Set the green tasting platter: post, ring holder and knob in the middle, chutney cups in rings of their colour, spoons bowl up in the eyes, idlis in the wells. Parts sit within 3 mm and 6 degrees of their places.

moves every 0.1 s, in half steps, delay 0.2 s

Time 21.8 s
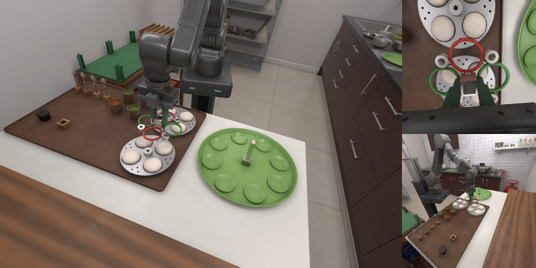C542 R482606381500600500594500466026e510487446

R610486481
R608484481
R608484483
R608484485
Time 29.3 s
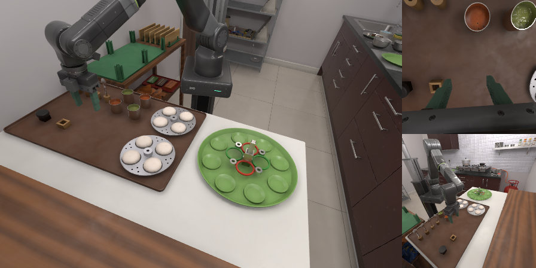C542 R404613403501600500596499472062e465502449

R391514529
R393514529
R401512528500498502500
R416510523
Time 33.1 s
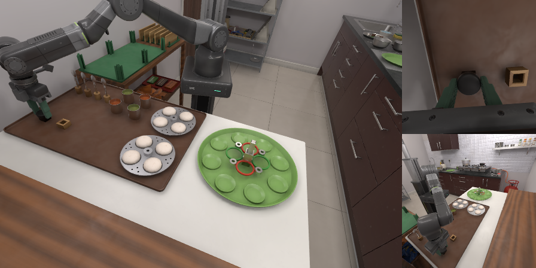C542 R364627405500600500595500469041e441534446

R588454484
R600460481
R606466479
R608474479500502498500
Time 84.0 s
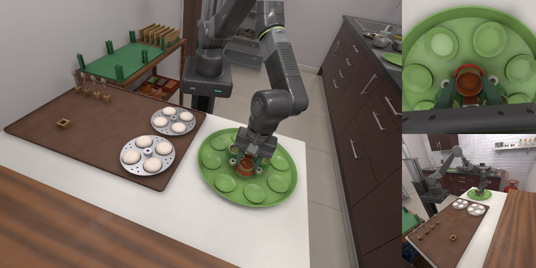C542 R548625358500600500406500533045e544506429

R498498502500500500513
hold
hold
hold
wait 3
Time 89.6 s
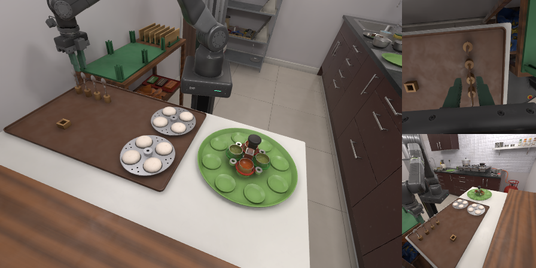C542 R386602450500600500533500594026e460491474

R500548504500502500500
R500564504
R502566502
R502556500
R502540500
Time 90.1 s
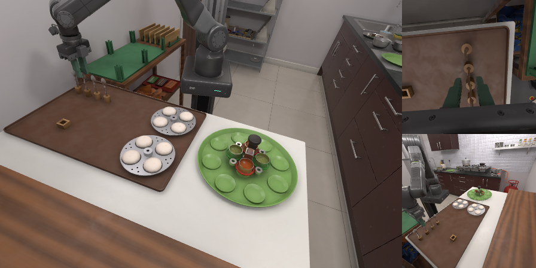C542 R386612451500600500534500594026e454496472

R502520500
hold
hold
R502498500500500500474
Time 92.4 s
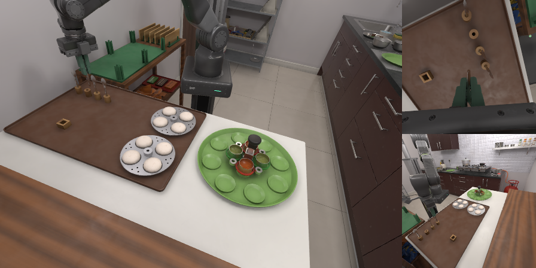C542 R405597430499600500565500576005e472486468

R601496447500538498500
R601500447500536500500
R603502449500536500500
R603502451498538498500
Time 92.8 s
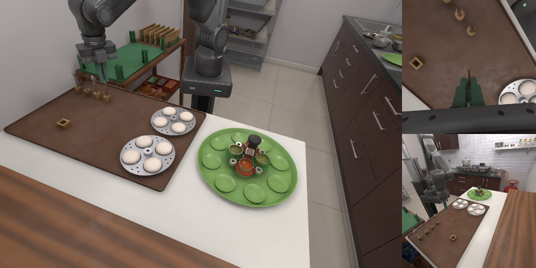C542 R426597418499600500584500555005e484482465

R603500451498538498500
R603500449500536500500
R603502449500536500500
R601502449498538500500
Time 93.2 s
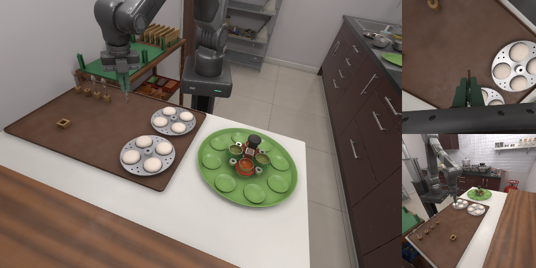C542 R448597407500600500595500530005e495480462

R601500449498538498500
R601498447500536498500
R601498447500536500500
R601498449500538500500
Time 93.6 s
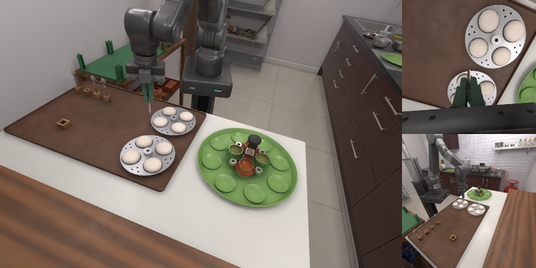C542 R470598396500600500600500503005e505480458

R601498449498538498500
R599496446498536498500
R599496446500536500500
R601494447500538500500
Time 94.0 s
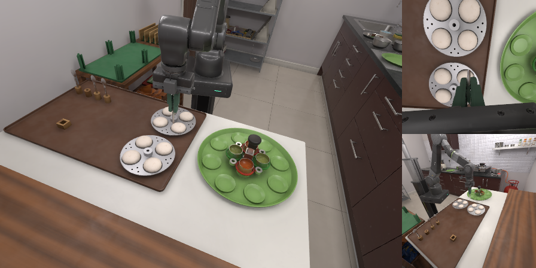C542 R492597385500600500597500475005e514481454

R601494449498538498500
R599494448498536498500
R599494448498536500500
R601496451500538500500
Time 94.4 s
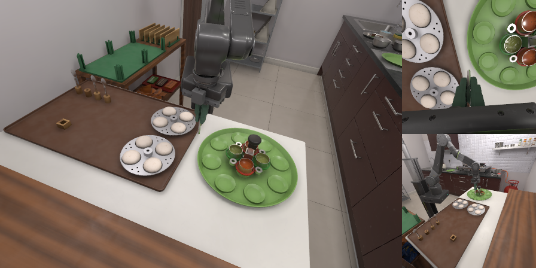C542 R513596373500600500586500450005e524485448

R603498451500538498500
R602504453498536498500
R602512457498536500500
R600520461500536500500
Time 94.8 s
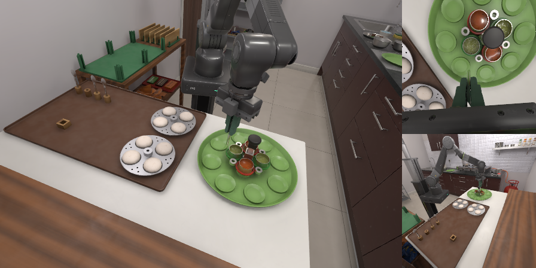C542 R536597362500600500569501428005e534491442

R589530470500534498500
R572540480498530498500
R549536492498522500500
R526528500498514500500
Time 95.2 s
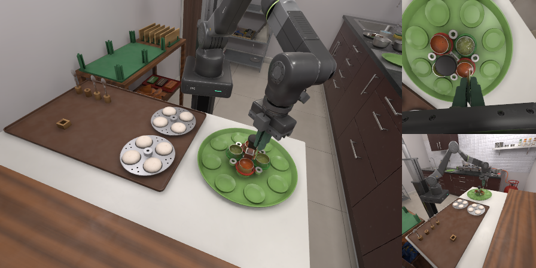C542 R555603355500600501549501413005e545499435

R510514503
hold
hold
hold
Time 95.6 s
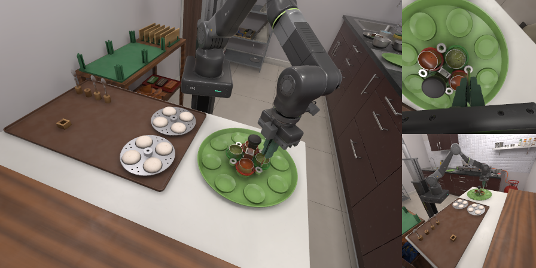C542 R559607355500600500543500410005e547501434

hold
R496498502
R494498503
hold
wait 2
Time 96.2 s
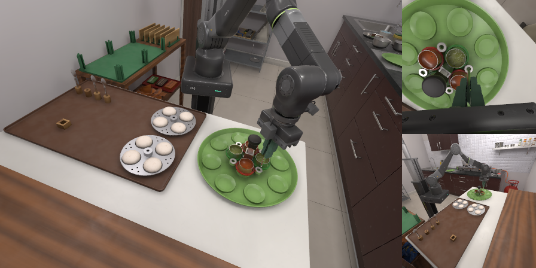C542 R558607355500600500543500410005e547501434

R498508500
R498518500
R498526500
R500530502
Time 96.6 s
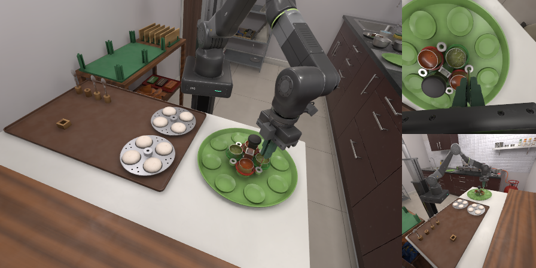C542 R558609355500600500544500410005e547502433

R500536502
R500536502
R500532500
R500522502
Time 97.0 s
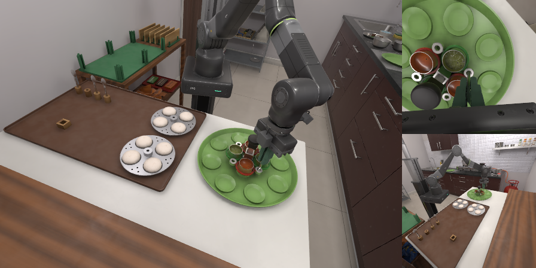C542 R558617355500600500543500410005e548505431

R500510502
hold
hold
hold
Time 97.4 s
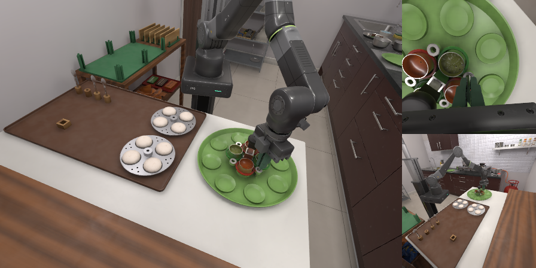C542 R558620355500600500543500410005e548507430

R498498502500500500517
hold
hold
hold
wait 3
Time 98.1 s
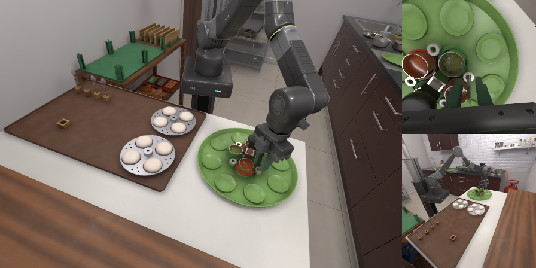C542 R558620355500600500544500410022e548507430

hold
hold
R500472502
R500444502
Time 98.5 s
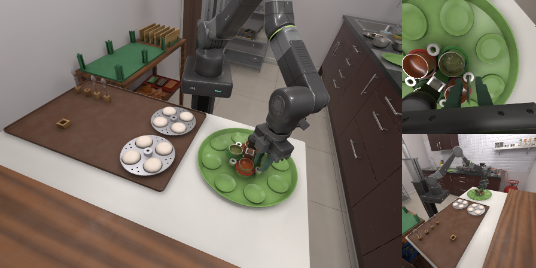C542 R558620355500600500543500410022e548507430

R500416500
R494406503500500500504
R477414514500504500500
R456432526500508500500
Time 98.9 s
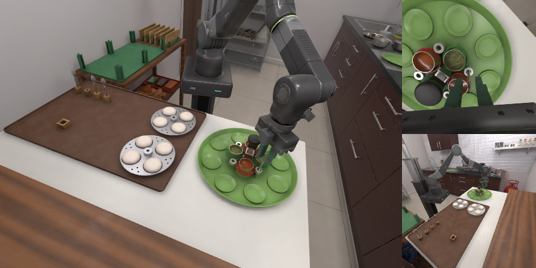C542 R558607355500600500544500410022e546500435

R430452540502510500500
R413468549502512500500
R405480554500512500500
R403488556500512500500
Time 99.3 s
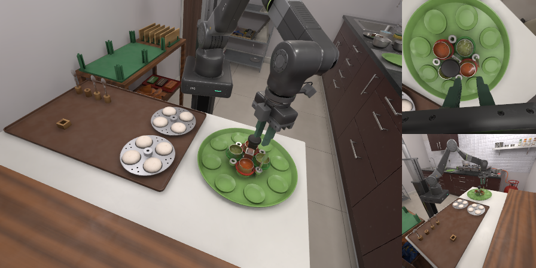C542 R547594361500600500538500408026e538490443

R403492556500512500500
R403496556500512500500
R403498556500512500500
R403500556500512500500
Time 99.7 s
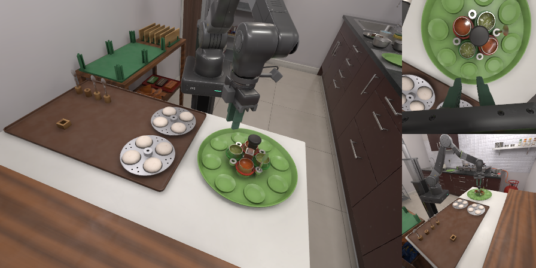C542 R526592372500600500530500404026e528483452

R403502556500512502500
R403504556502512502500
R403504556502510500500
R403506554500512500500
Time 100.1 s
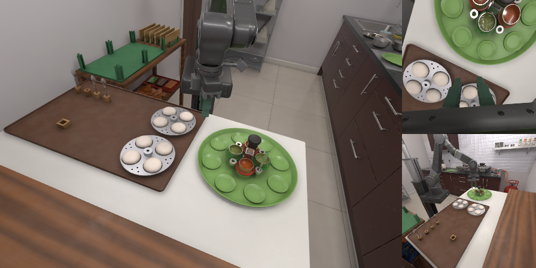C542 R505593384500600500521500402026e519479458

R405506556500512502500
R405506556500512502500
R405506556500512502500
R403506556500512502500
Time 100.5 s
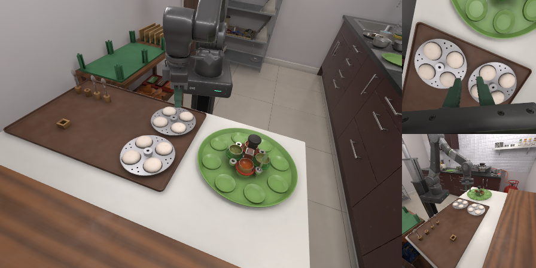C542 R484594395500600500512500401026e510477462

R405504556502512500500
R405504554502512500500
R405504554500512502500
R405502556500512502500
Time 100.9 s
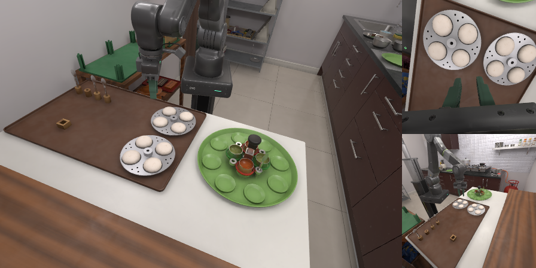C542 R463596407501600500503500400026e501477465

R405502556500512502500
R403504554500510502500
R405504554500510500500
R405504554502512500500
